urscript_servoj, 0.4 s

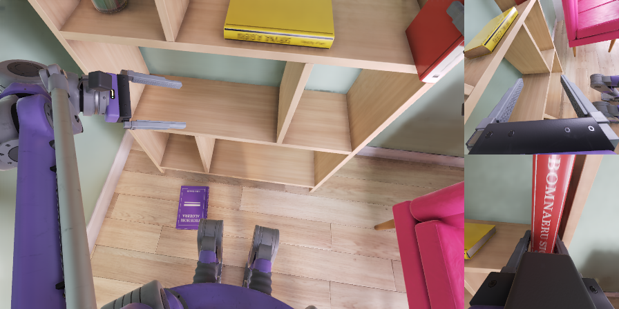R joints 34 -20 75 100 35 -99, 508 -341 1032, 99 0 -14, 0 -100 0, 43. L joints 35 -19 87 67 91 54, 359 168 879, 40 -77 -51, -91 -25 -33, 80. Torso joints 21. Head 8 64. Camera 69 8 1269, 43 6 -90, 14 -99 0
servoj([0.6014, -0.3454, 1.3048, 1.7511, 0.6070, -1.7196]) # right
rq_move(118) # right
servoj([0.6119, -0.3378, 1.5199, 1.1633, 1.5954, 0.9346]) # left
rq_move(0) # left
set_torso([0.021])
set_head([0.1388, 1.1186])

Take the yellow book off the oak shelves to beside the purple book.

servoj([0.5849, -0.3220, 1.3071, 1.7558, 0.5902, -1.7254]) # right
